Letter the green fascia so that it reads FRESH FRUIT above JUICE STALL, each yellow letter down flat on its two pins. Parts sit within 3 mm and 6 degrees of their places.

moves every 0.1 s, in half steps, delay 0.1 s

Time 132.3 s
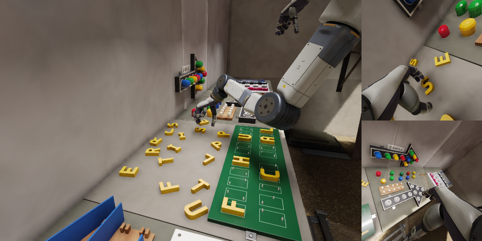C520 R623489503500600500475500597096t515488623i521606624m504606625r487607622l472604602e709460496 L525592487495599490584499446066t515494624i524413625m506413625r490460566l478460559e571548398

L484512509
hold
L500502500
hold
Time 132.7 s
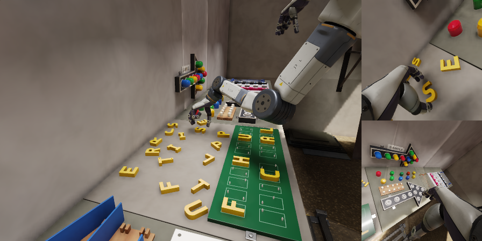C520 R623489503500600500475500597096t515488623i521606624m504606625r487607622l472604602e709460496 L523593488494599490587500450066t515494624i524413625m506413625r490460566l478460559e571548401

hold
L500514500
L501526502498502501500
L503534501
L501530502t500492500i500507500m500506500
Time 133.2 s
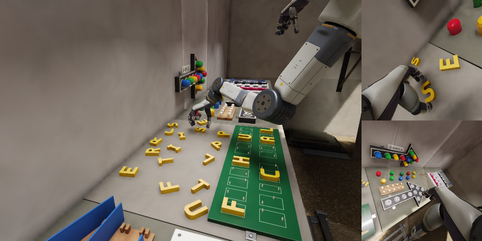C520 R623489503500600500475500597096t515488623i521606624m504606625r487607622l472604602e709460496 L523597488494599489586500449066t515494624i524413625m506413625r490460566l478460559e572548401

L500524500t500496500i500502500m500501500
L500516500t501491500i500504500m500503500r500500499l501500499
Lt500495500i500505500m500505500r500501500l501500500
Lm500505500r500501500
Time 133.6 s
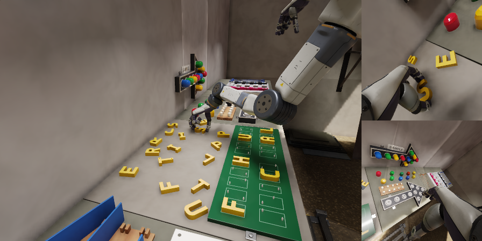C520 R623489503500600500475500597096t515488623i521606624m504606625r487607622l472604602e709460496 L523601488494599489586500449054t515486624i524418625m506417625r490460566l479461559e573549401

Lt500501500i500501500m500505500r500500501
Lt500496500i500501500m500501500
Lt501488499i500504500m500503500r500499498l500500498
L499494498t501481498i499507500m500505499r500500497
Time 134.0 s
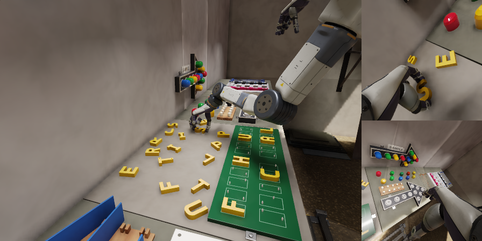C520 R623489503500600500475500597096t515488623i521606624m504606625r487607622l472604602e709460496 L523601488494599489586500449052t515486624i524419625m506419625r490460566l479460559e573549401

L499484498i499508499m500507498l500500497
L500466493t501483497i499510499m500509498r500500497
L504450484r500500497l501500498
L512446456500498500500t501483497r500500497l501499498
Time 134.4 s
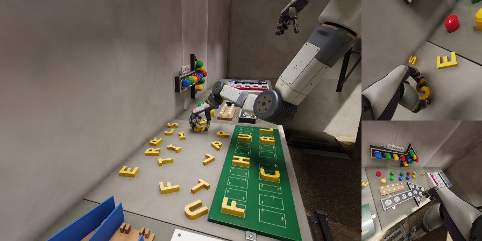C520 R623489503500600500475500597096t515488623i521606624m504606625r487607622l472604602e709460496 L523595487494599489586500449050t515484624i523419625m506419625r490460562l479460556e572549399

L522456421500496500500r500500497l501499498
L530474391500494500500l500500498
L532488378500492500500r500499497l500500498e514508384
L532496378500492500500
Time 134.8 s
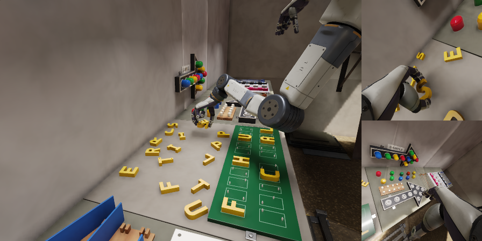C520 R623489503500600500475500597096t515488623i521606624m504606625r487607622l472604602e709460496 L527589472494599490587500451050t515484624i523419625m506419625r490460560l479460554e573551382

L532500378499492498500
L533500380499492498500r500499498l500499498
L532500378497492499500
L532500378498494501500e540474385
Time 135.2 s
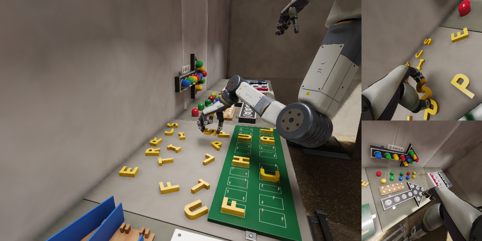C520 R623489503500600500475500597096t515488623i521606624m504606625r487607622l472604602e709460496 L533589449495599490590500456050t515484624i523419625m506419625r490459557l479459552e579550360

L532500378500494500500r499499499e543466386
L533500380500494500500e549458389
L533500380499492498500e559452393
L533500380499492498500e563444397
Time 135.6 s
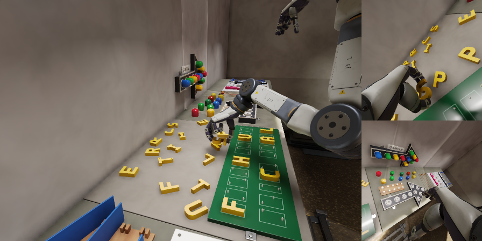C520 R623489503500600500475500597096t515488623i521606624m504606625r487607622l472604602e709460496 L540589423495599489592500460050t515484624i523419625m506419625r490458556l478459551e589542338

L533504380499492498500e568436401
L531508388500494500500e568434413
L526512400500494500500e563438429
L519516425e551454452
